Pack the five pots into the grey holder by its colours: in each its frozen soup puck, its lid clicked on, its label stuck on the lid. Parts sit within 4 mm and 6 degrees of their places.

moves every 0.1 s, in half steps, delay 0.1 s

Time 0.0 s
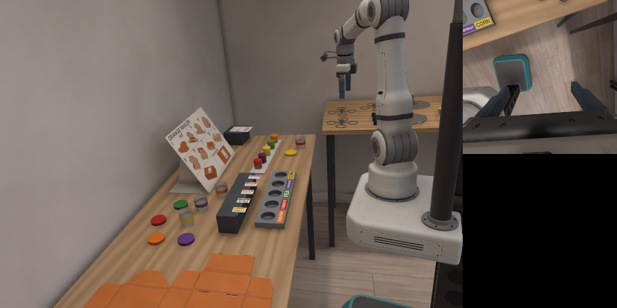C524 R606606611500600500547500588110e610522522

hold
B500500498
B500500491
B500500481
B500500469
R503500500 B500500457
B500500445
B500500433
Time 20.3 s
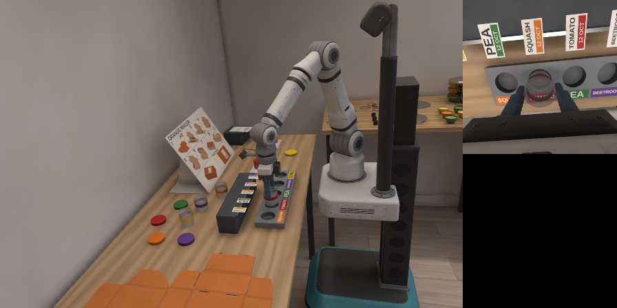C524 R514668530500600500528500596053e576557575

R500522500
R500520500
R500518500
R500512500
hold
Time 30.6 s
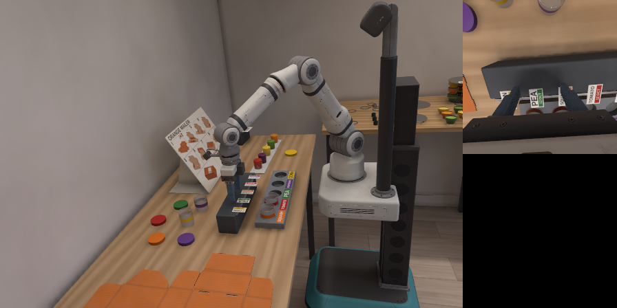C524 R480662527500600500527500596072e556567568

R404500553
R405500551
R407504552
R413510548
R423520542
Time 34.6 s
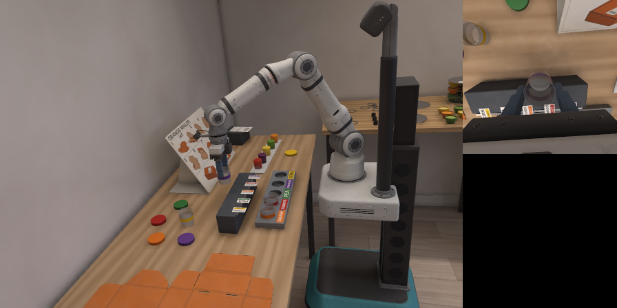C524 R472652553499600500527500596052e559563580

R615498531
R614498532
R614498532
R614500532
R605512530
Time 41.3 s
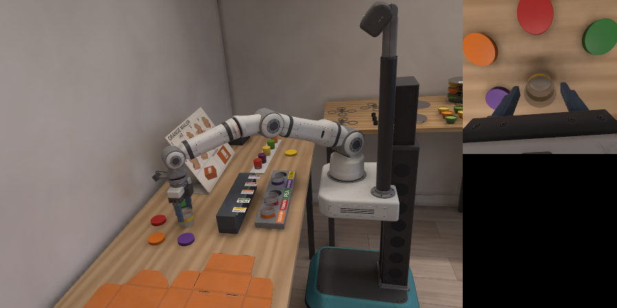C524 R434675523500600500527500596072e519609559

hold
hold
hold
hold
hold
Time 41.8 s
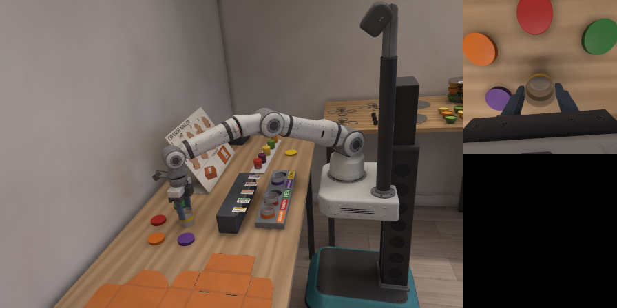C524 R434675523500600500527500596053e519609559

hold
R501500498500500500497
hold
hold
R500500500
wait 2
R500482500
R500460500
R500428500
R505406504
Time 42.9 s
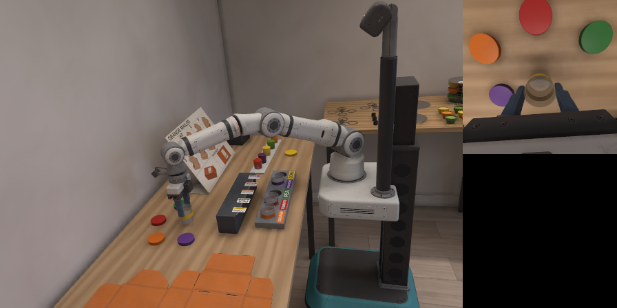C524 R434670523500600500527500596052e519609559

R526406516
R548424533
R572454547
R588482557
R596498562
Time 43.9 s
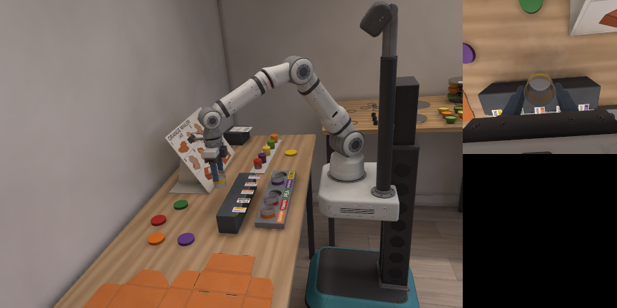C524 R470652547499600499527501596052e552568576

R598500564
R598500564
R600498565
R598498566
R597498565
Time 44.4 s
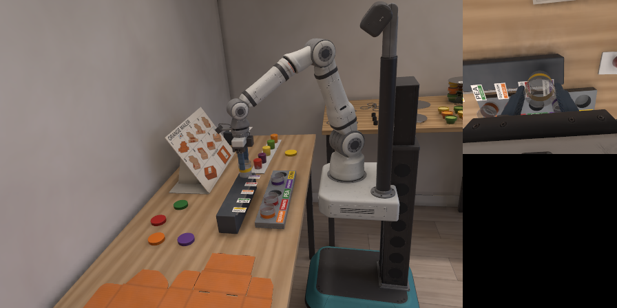C524 R496652564500600499527501596052e575556586

R598498564
R598498564
R598500564
R588512557
R574528549
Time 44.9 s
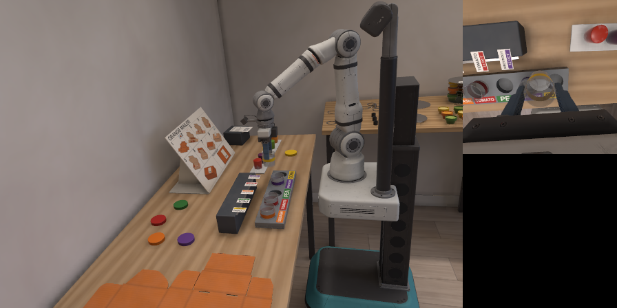C524 R519652579499600499527501596052e600552594

R547546534
R526558519
R508558506
R502548501
R500526500
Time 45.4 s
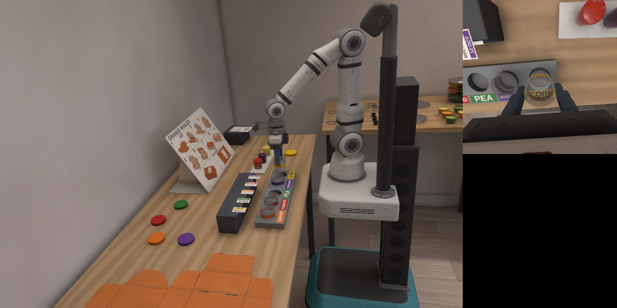C524 R530665586500600500527500596052e605552594

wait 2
R500500500
R500500500
R500504500
R501510498
R501518498
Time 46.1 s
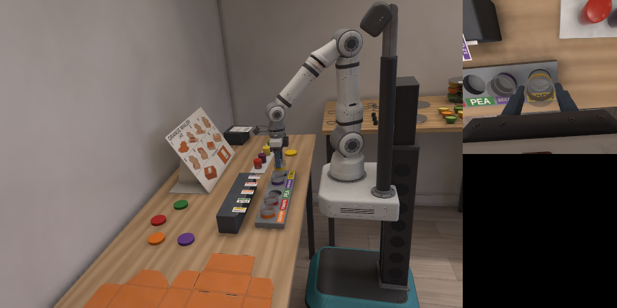C524 R530668586500600500527500596052e603552594

R500522500
R500524500
R500522500
R500516500
R500508500
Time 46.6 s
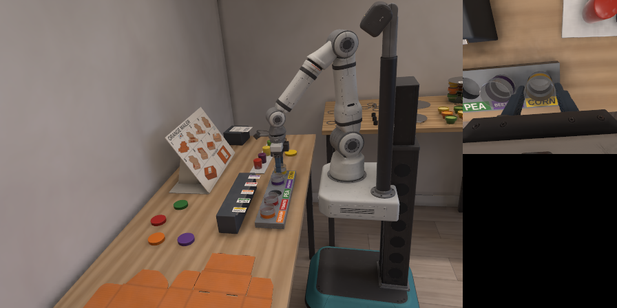C524 R530673586500600500527500596052e598552593

hold
hold
R500500500500500500511
hold
hold
hold
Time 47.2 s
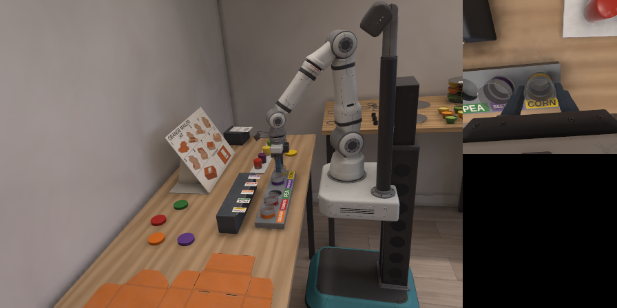C524 R530674586500600500527500596058e597552593

R500492500
R500476500
R497454510500498503500
R489438532500494503500
R476440560498490506509
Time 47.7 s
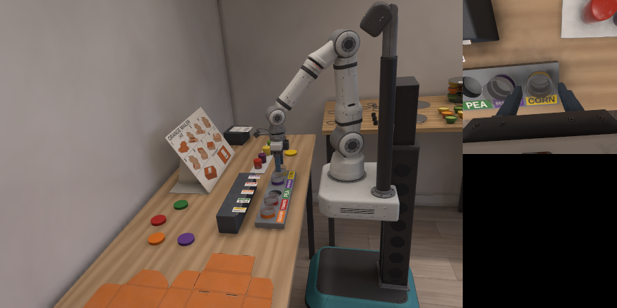C524 R530669587499600500527500596063e601552594

R465466588498482509500
R460488604498478512500
R456498612498476512500
R458500613498478512500
R456502615497478513500
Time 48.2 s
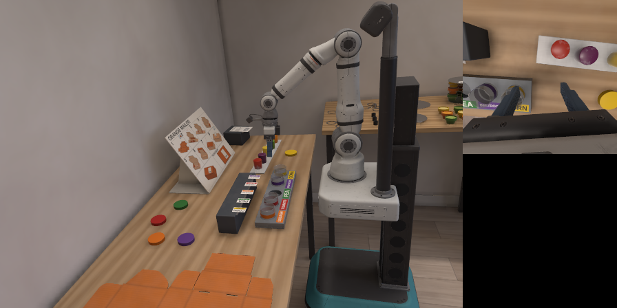C524 R521661609492600496511505599072e602552594

R456502612498478514500
R456502612500476513500
R456502612500476513500
R455502613497478513500
R456502612497478513500
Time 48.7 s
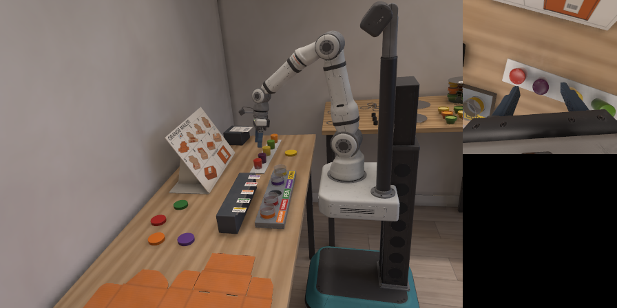C524 R510661637482598491490507599072e588553603

R459500612498478512500
R457500610500478513500
R457502610500478513500
R456502609497476513500
R451500605497476513500
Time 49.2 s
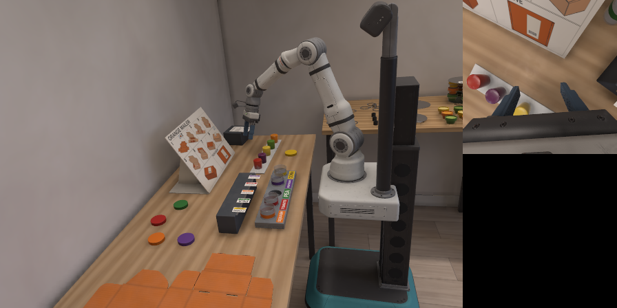C524 R499661666474595484469508595072e574560621

R439500598497476513500
R424500585498476514500
R408500569497476516500
R395500553496476515500
R388498537497476513500
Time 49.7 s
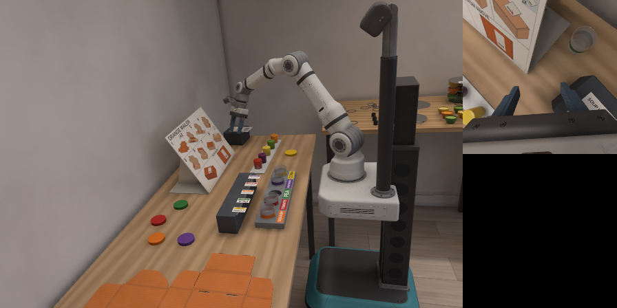C524 R481660689467591474448506585072e560575641

R383500528498476514500
R385502519498478514500
R394514518497480513500
R414524512497484510500
R450534507
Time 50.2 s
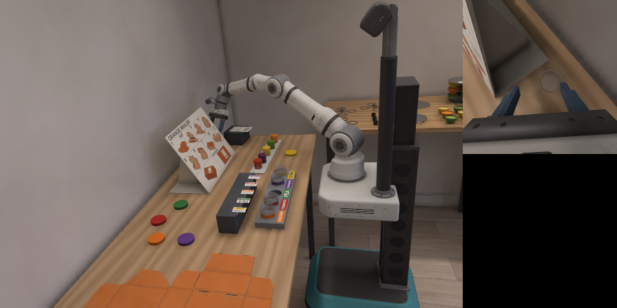C524 R453661697464586464431502572072e541602654

R479528503
R494514501500500503500
hold
hold
hold
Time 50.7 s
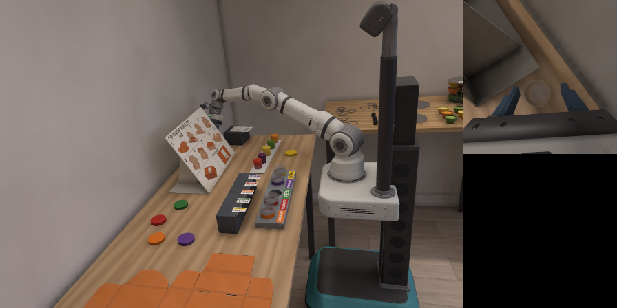C524 R446667698463585462428500569072e536613657

hold
R505500494
R507502488
R506512490
R503526497
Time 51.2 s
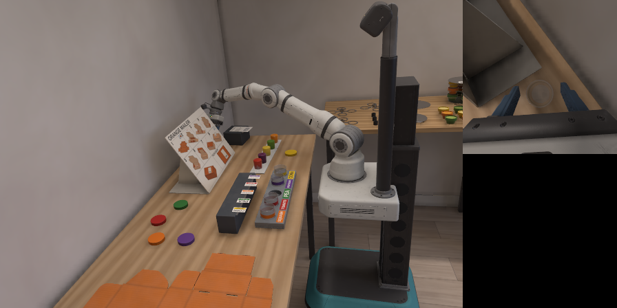C524 R447667696463585462428500570072e536610656

R500534500
R500532500
R501520498
hold
hold
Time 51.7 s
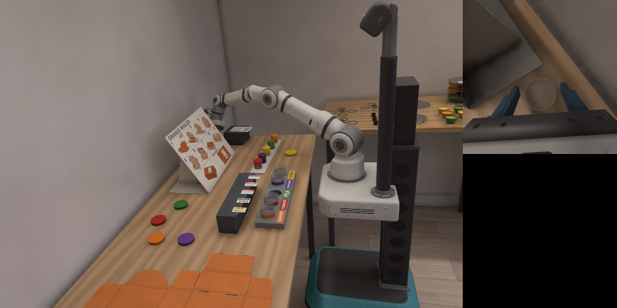C524 R447674696463585462428500570072e536611657

R500498500500500500478
hold
hold
hold
hold
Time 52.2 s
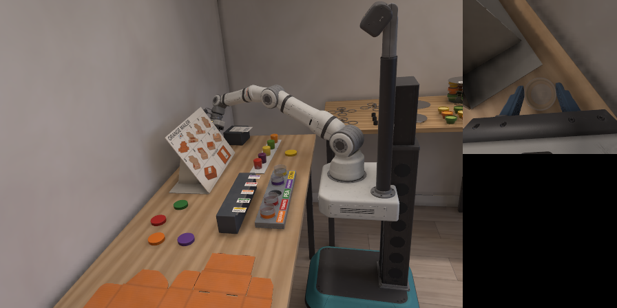C524 R447674696463585462428500570054e536611657

hold
hold
R500500500500500500496
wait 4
R500482500
R500462500
R503428500
R508406499
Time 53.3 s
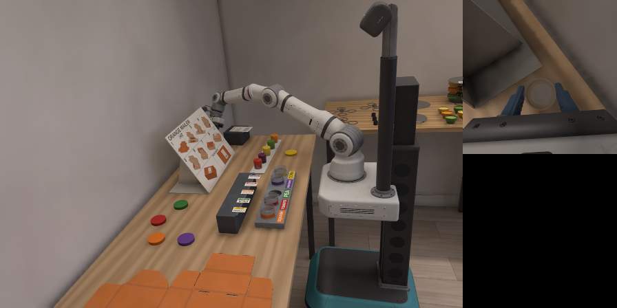C524 R447669696463585462428500570053e536610656

R529406496500504500500
R557426491500510500500
R587456484500516500500
R605480481500518500500
R613498477500518500500
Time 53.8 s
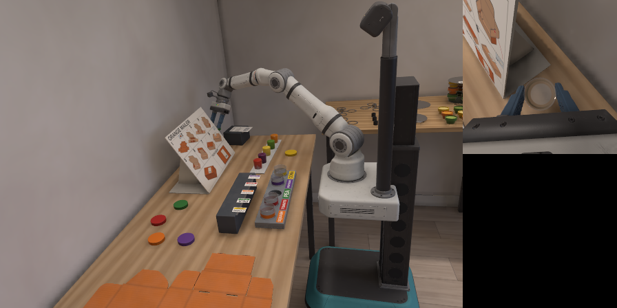C524 R460651694459585465434500575053e546592651

R612500471501518498500
R604500454500520497500
R594500438500522497500
R575500419498522499500
R558500405498520499500
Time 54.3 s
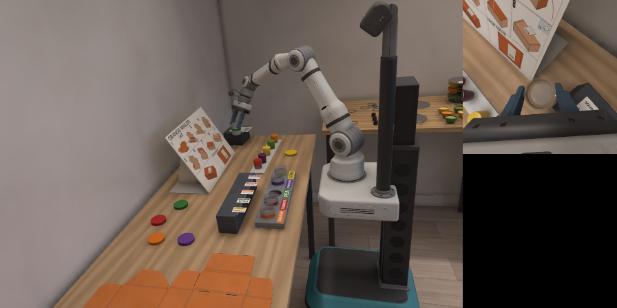C524 R484651685454585473448499585053e567568636

R542500394498520499500
R530500389498520499500
R524498387500518500500
R521498387500518500500
R521498387500518500500
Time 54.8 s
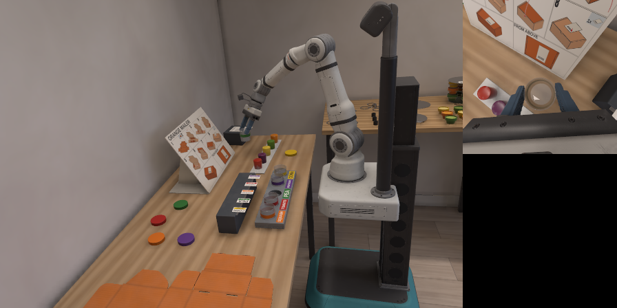C524 R496651655450585482466499594053e583556614

R521498387498518499500
R521498387498518499500
R523500389498518499500
R523498389500518500500
R521498390500518500500
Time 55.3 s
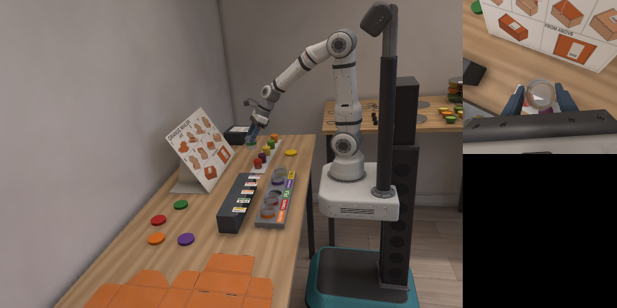C524 R502652626448585491483500598053e599552596

R521498390499518502500
R520498392497518500500
R521498397497516500500
R517498405498514499500
R517500408498514499500
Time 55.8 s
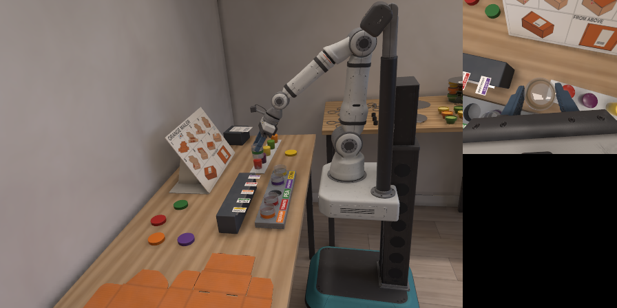C524 R507651599447585499498500600053e616553592

R517500408500516500500
R519500406499516502500
R520500402497516500500
R519502399498518499500
R522500393498520499500
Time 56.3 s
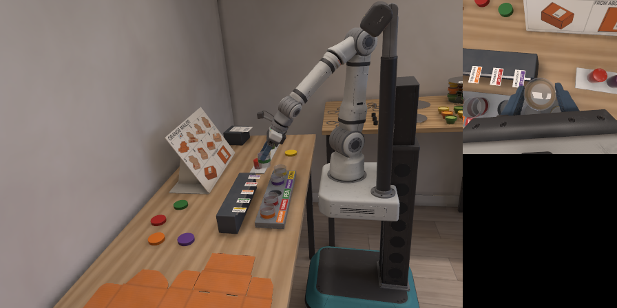C524 R513651575447584506512500599053e618553599

R522504393498520499500
R521518403498518499500
R515536419500514497500
R508554450500510497500
R504562477500504500500
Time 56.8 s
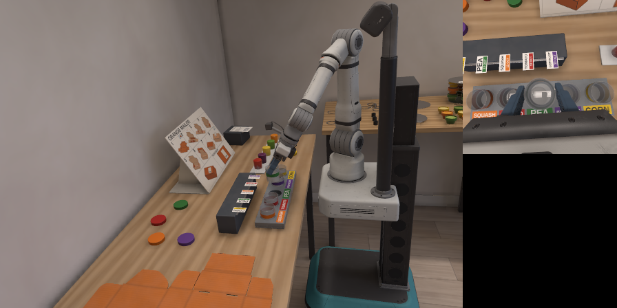C524 R517656551449585514526500596053e604552595

R502558494
R501544498
R500524500
hold
hold
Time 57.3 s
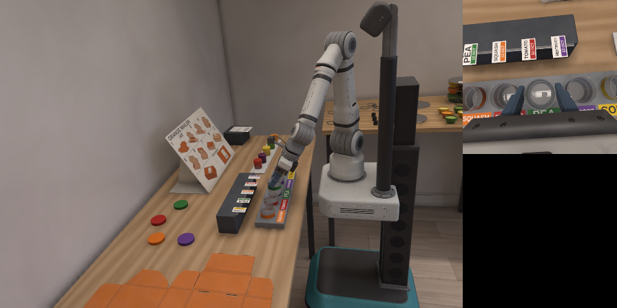C524 R518667549449585515527500596053e595552587

hold
R497502503
R498506506
R499516504
R502522501
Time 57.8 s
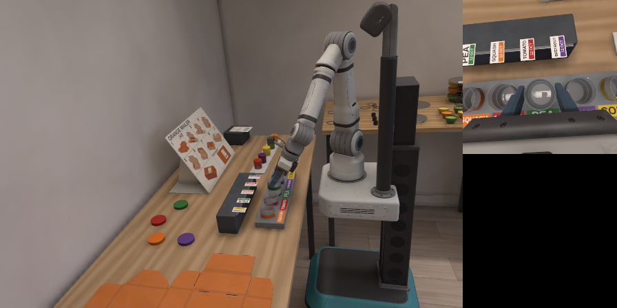C524 R517668550449585514527500596053e595552586

R500526500
R500524500
R502518501
hold
hold
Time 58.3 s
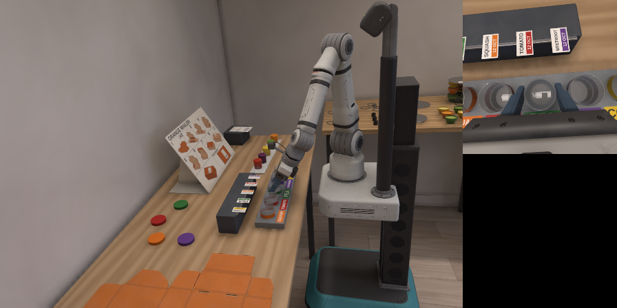C524 R517673550448584515527500596053e591553583

R500502500
R500502500498500499510
hold
hold
hold
R500496500
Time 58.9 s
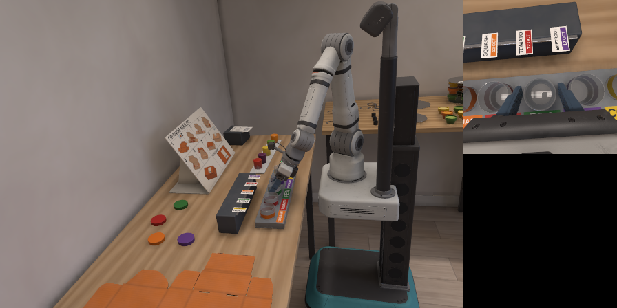C524 R518673550449585514527500596063e591553583

R500482500
R499462502
R499432504
R497414513501500498491
R494428542501492490500
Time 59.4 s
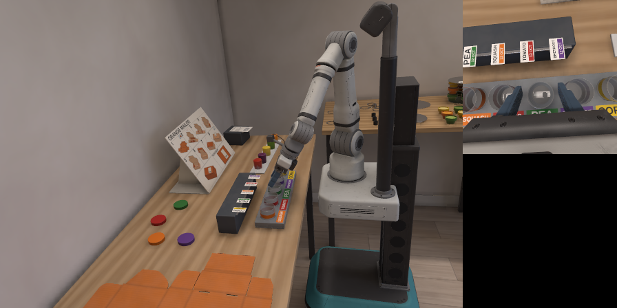C524 R517663551449585514527500596063e596552588

R488458573500484482500
R485484599501478477500
R484496609502476476500
R486502613502476473500
R485504615502476473500
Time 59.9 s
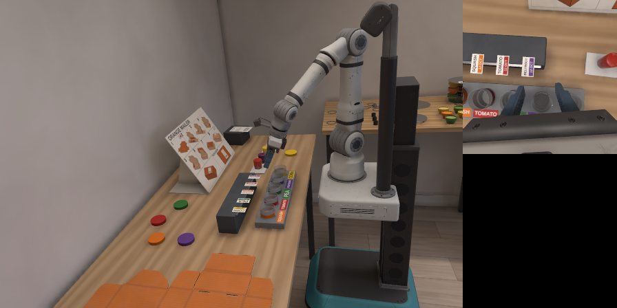C524 R514656572463593507511497599054e609552597

R485504615501476474500
R485504615501476474500
R486504616502476473500
R486504616503476471500
R487510612503476471500
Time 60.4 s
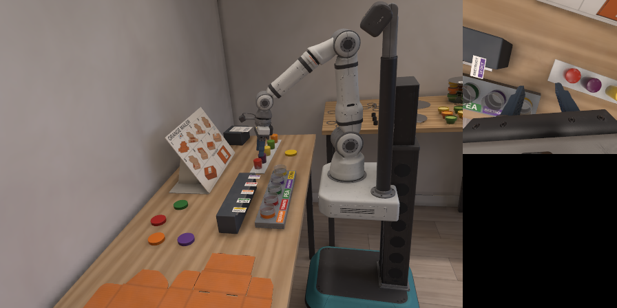C524 R511656601485599500489498599054e601552594

R489520600502476473500
R494540570501484483500
R496556539502492491500
R500556513
R499546504
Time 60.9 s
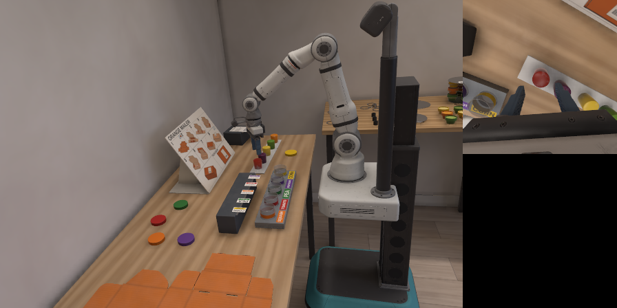C524 R509663619500600499476501597054e583554599

R500526500
hold
hold
hold
R500510500
R500520500
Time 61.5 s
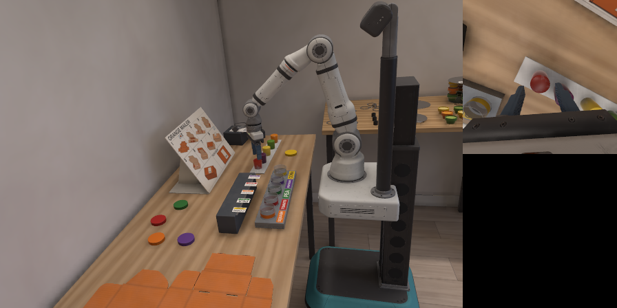C524 R508669619500600500476500597054e579555600

R498524499
R498522499
R500514500
hold
hold
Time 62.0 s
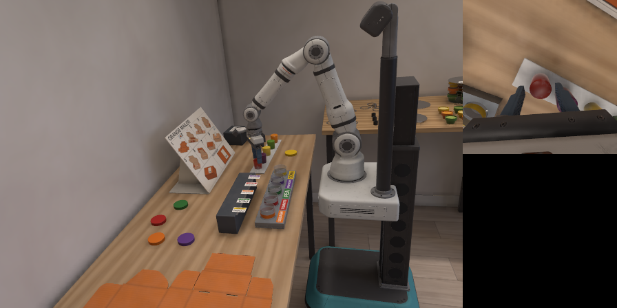C524 R508674619500600500476500597054e576556601

R500500500500500500482
hold
hold
hold
hold
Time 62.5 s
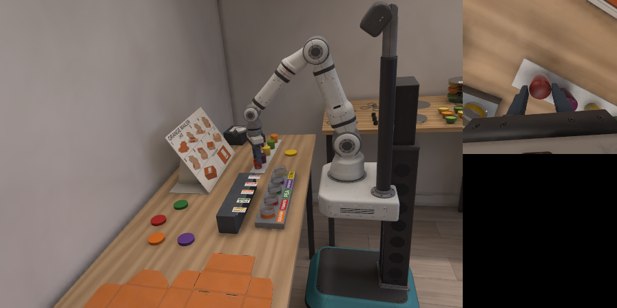C524 R508675619500600500476500597041e576556601

hold
hold
R500498500500500500496
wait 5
R500484500
R500464500
R500432500
R501410493500502500500
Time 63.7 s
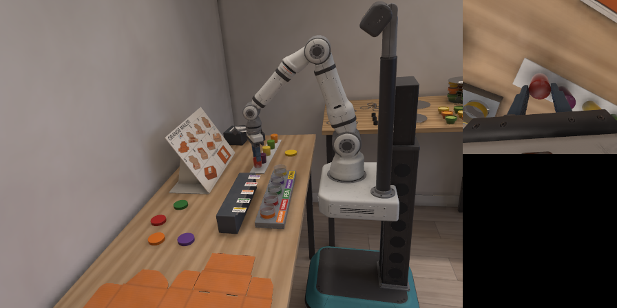C524 R508672619500600500476500597039e578555601

R502410470500506500500
R505428441500510500500
R505460413500514500500
R506484396500516500500
R507498389498518499500
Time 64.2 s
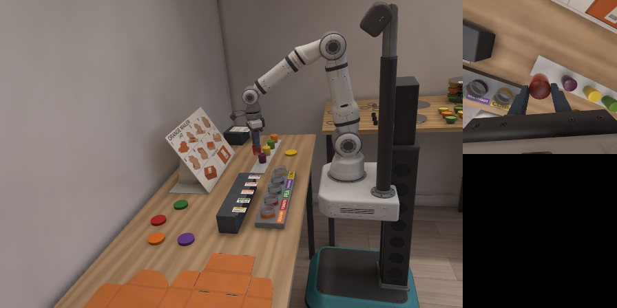C524 R509653609500600501482499598039e591553596

R507500386497520500500
R507502386497520500500
R508502384499518502500
R508502384499518502500
R507500386497520500500
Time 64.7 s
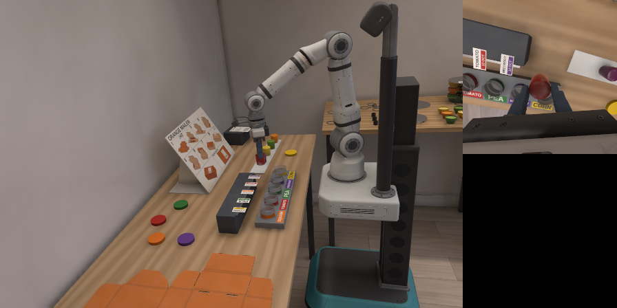C524 R511652580500600501499499600039e593552592

R507500386498520499500
R507502386498520499500
R506502383497518500500
R507504386497518500500
R507510391500520500500
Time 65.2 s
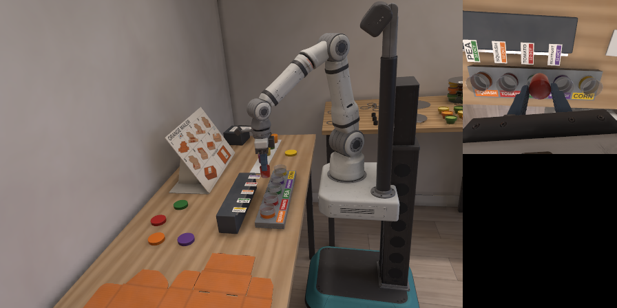C524 R513652551500600501516500599039e588553587

R505520403500518500500
R504530433497512500500
R501532467
R501522490
R500510497500500500500
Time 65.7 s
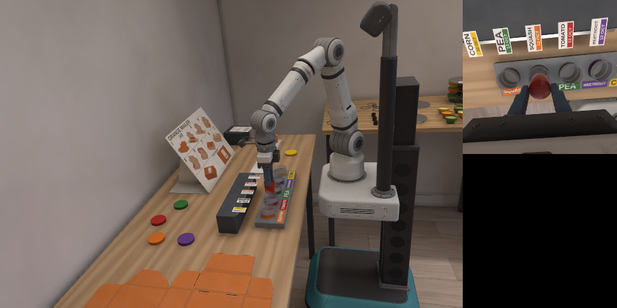C524 R514657531500600500528500596039e581556578

hold
hold
R499510502
R499524502
R500538500
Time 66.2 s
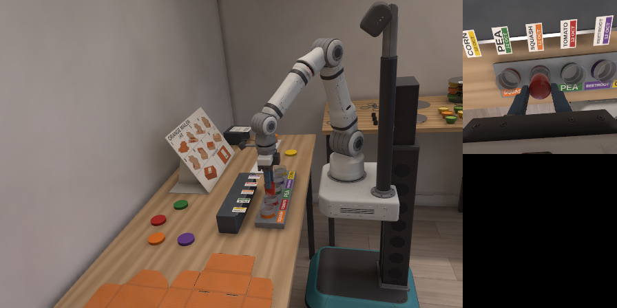C524 R514659530500600500528500596039e580556578

R500542500
R502540501
R502532501
R500518500
R500508500500500500510
